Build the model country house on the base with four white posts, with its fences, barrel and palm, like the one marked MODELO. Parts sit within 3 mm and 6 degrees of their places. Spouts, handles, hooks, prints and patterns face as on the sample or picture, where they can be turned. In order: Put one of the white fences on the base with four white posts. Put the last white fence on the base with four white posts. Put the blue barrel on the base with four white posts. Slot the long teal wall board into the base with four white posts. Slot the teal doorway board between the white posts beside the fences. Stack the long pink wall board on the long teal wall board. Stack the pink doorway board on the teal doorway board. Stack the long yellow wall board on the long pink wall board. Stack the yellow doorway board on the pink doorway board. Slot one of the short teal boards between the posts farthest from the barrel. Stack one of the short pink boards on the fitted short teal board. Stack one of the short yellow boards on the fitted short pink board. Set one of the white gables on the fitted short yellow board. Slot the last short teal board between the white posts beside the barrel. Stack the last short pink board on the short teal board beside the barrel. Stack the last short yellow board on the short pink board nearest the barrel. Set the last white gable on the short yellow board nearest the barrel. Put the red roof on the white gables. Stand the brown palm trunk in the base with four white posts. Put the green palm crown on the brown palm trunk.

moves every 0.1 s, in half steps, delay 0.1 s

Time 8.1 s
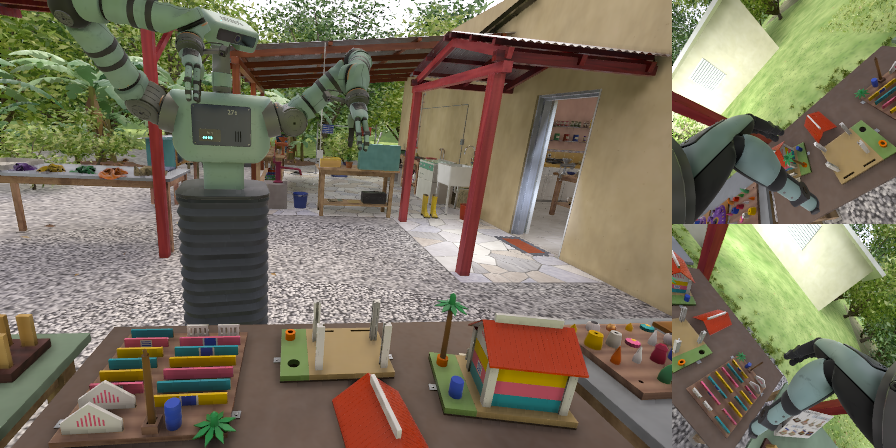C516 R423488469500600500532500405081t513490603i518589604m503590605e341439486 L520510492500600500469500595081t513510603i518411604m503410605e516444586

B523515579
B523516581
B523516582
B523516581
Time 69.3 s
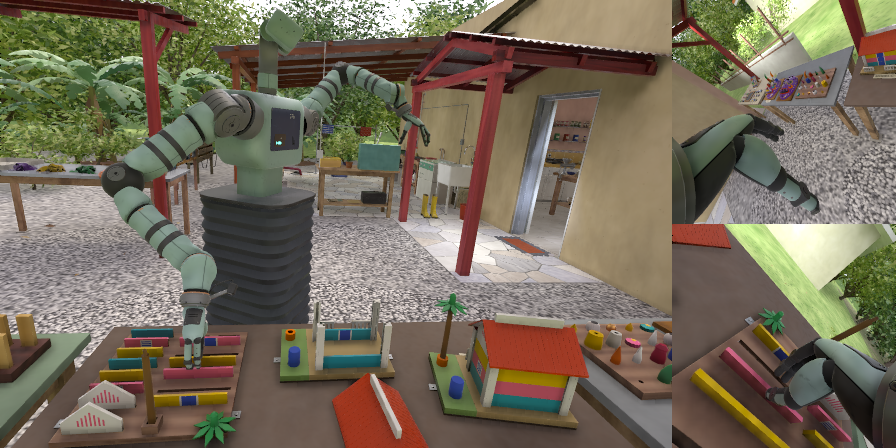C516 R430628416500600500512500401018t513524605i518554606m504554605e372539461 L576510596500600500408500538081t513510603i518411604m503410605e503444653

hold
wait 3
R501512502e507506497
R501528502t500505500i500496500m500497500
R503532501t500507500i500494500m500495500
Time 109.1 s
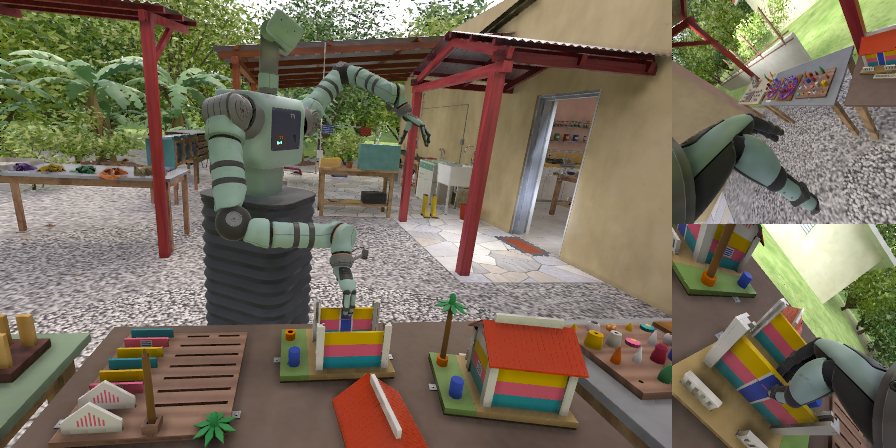C516 R513615456498600497517498401014t513526605i518552605m504553606e437562465 L576510596500600500408500538081t513510603i518411604m503410605e502444653

R497486499
R497464499
R489444501
R471434498502502499500
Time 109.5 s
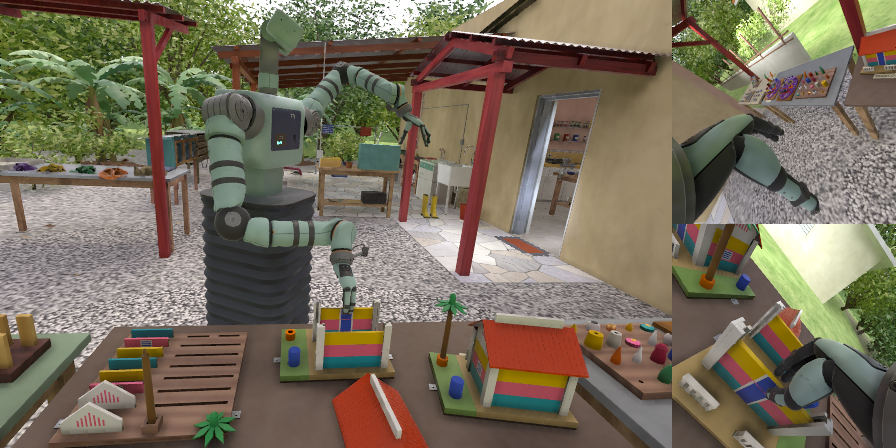C516 R513610456498600498517498401017t513524605i518554605m504555605e435563465 L576510596500600500408500538081t513510603i518411604m503410605e502444653

R447440496e454508502
R422458495e430504498
R404476494e412500497
R396488496e404492494
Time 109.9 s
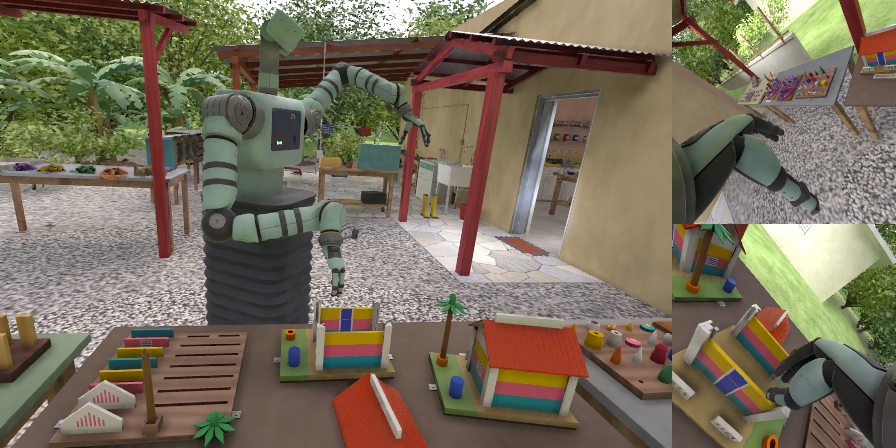C516 R500599455499600498516498401017t513524605i518554605m504555605e420563465 L576510596500600500408500538081t513510603i518411604m503410605e502444653

R395498494501502502500e401482492
R395504494e399472488
R396506496500502500500e400460485
R396508496e404452484
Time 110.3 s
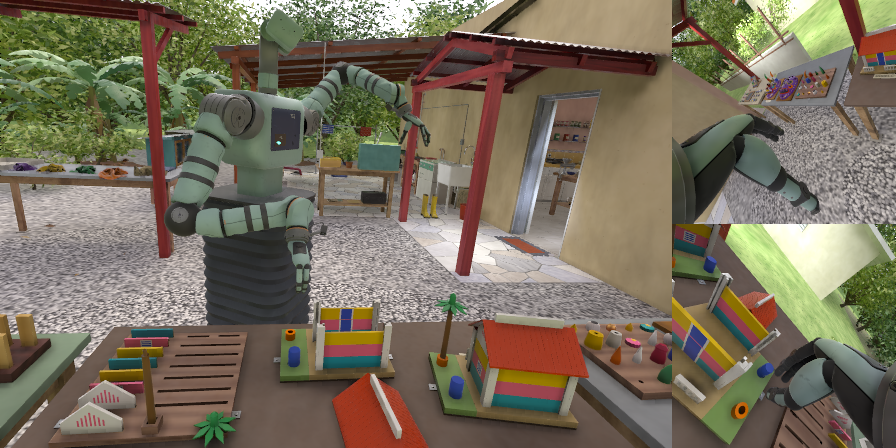C516 R477600454499600499516499401017t513524605i518554605m504555605e398557462 L576510596500600500408500538081t513510603i518411604m503410605e503444653

R396508496e408440484
R398508495e413432484
R398508495e422424484
R398512495501502502500e431420484
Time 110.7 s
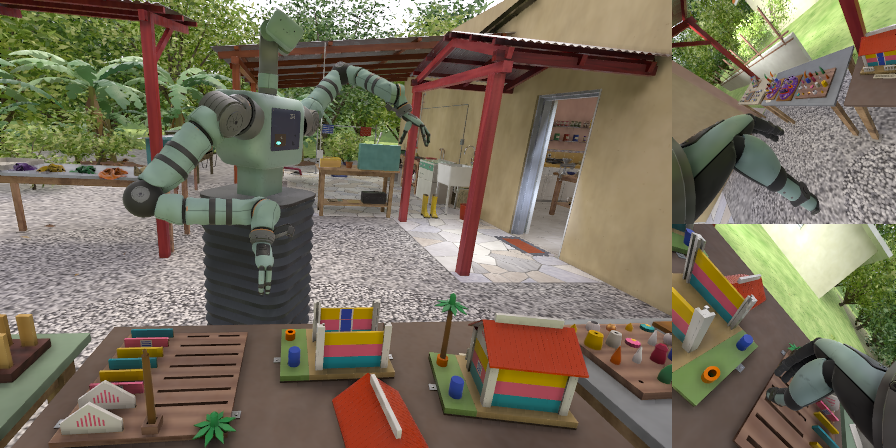C516 R454602453500600499515499401017t513524605i518554605m504555605e378542458 L576510596500600500408500538081t513510603i518411604m503410605e503445653

R401514496e440416484
R401516496500502500500e448418489
R400516494e457422494
R401518496e465428497
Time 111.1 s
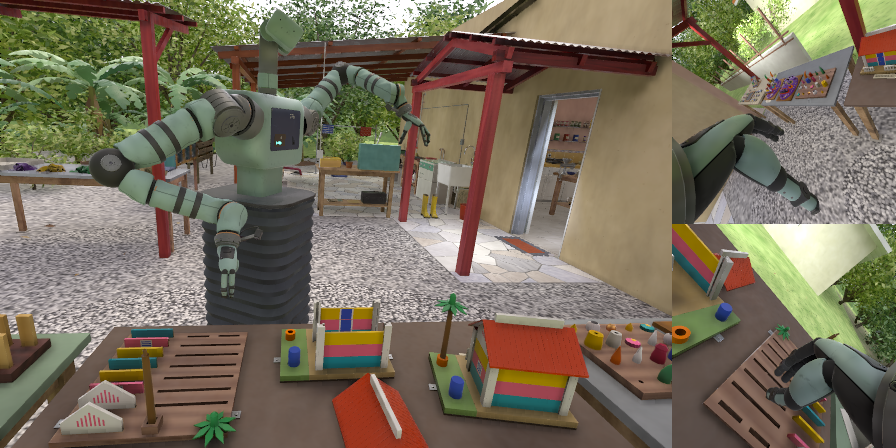C516 R432605452500600499514499401017t513524605i518554605m504555605e366523455 L575510596500600500408500538081t513510603i518411604m503410605e503445653

R403522495500502500500e473438499
R404528494e478452504
R407534495e482468509
R408536497e484478512
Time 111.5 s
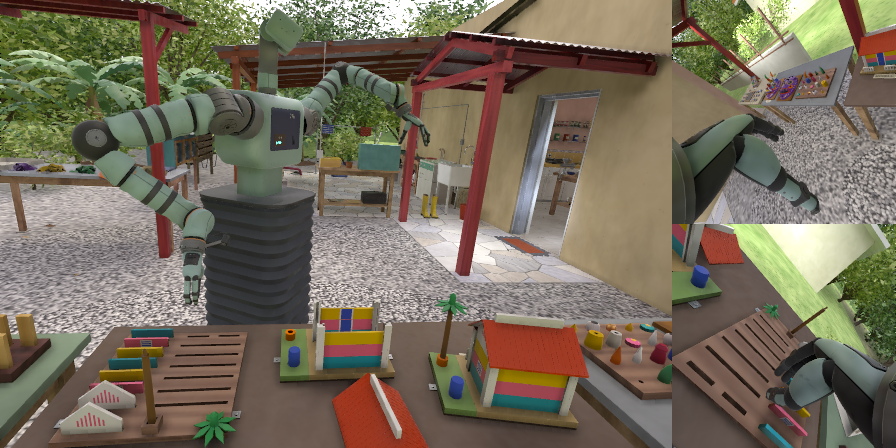C516 R411611451500600499513499401017t513524605i518554605m504555605e361512456 L575510596500600500408500538081t513510603i518411604m503410605e503444653

R410540496500502500500e485490516
R414546496
R429546496
R454542497
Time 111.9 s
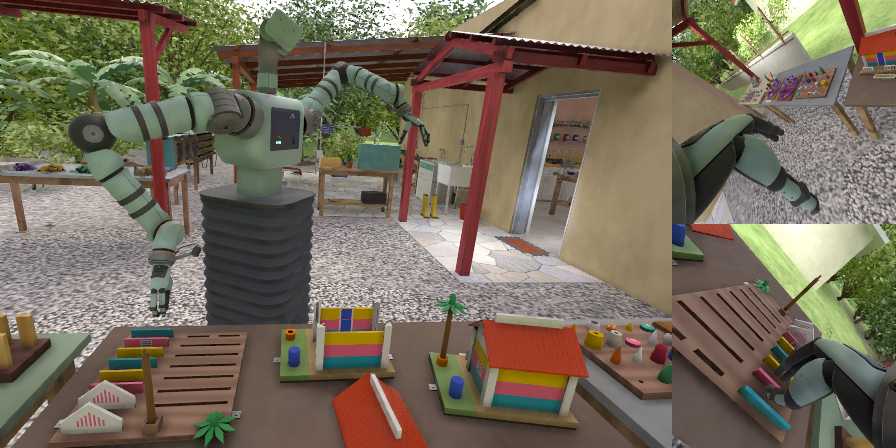C516 R391621451500600499513499401017t513524605i518554605m504555605e358513461 L575510596500600500408500538081t513510603i518411604m503410605e503444653

R479532499501502502500
R494514501
hold
hold
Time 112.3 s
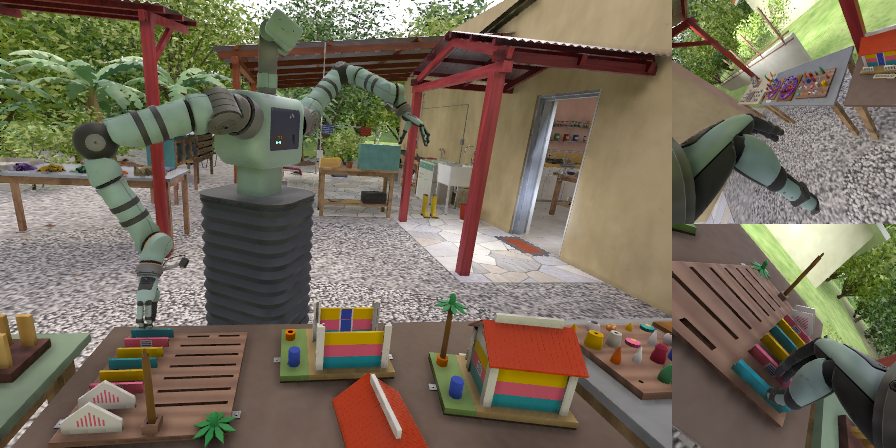C516 R386627450500600500512500401017t513524605i518554605m504555605e358516462 L575510596500600500408500538081t513510603i518411604m503410605e503444653

hold
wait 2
R504498498
hold
hold
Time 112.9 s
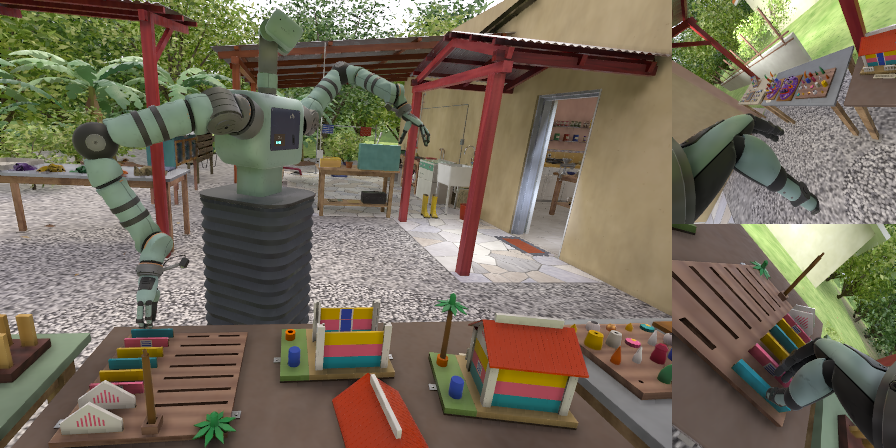C516 R387627450500600500512500401017t513524605i518554605m504555605e358516462 L575510596500600500408500538081t513510603i518411604m503410605e503444653

hold
R500512500
R501528502t500503500i500497500m500498500
R503532501t500506500i500495500m500496500
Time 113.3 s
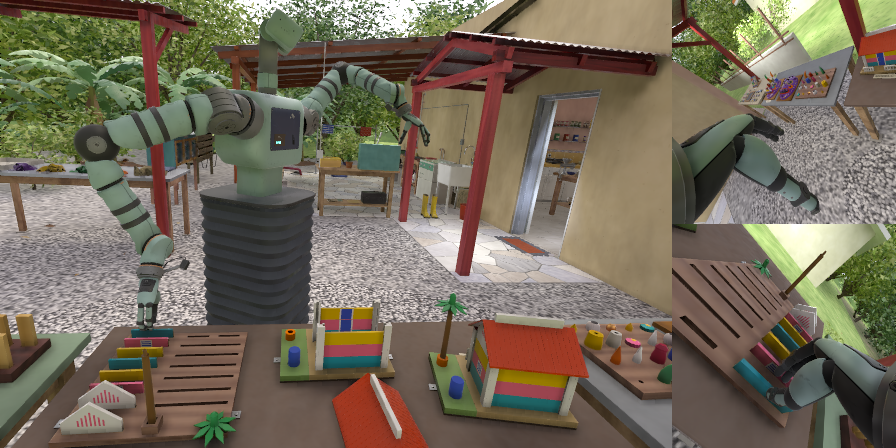C516 R387631450500600500512500401017t513525605i518554605m504555605e358519464 L575510596500600500408500538081t513510603i518411604m503410605e503444653

R500528500i500495500m500496500e499526521
R500516500t500505500i500494500m500496500e494514520
R500504500t500505500i500494500m500496500e495506513
R500500500t500505500i500494500m500496500e497502508
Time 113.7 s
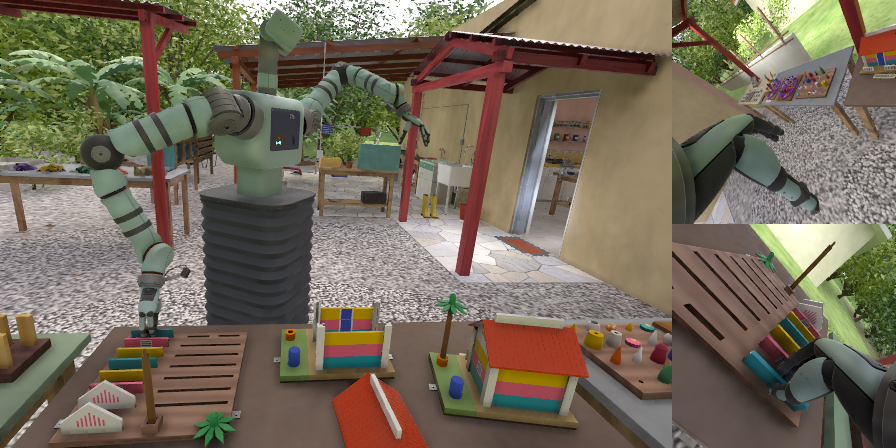C516 R387635450500600500512500401006t513530605i518548606m504550605e358523467 L575510596500600500408500538081t513510603i518411604m503410605e503444653

Rt500500499i500499499m500495500
Rt500499499m500495500
Rt500505499i500495499m500500499
R502496499t501511497i499493498m500501499
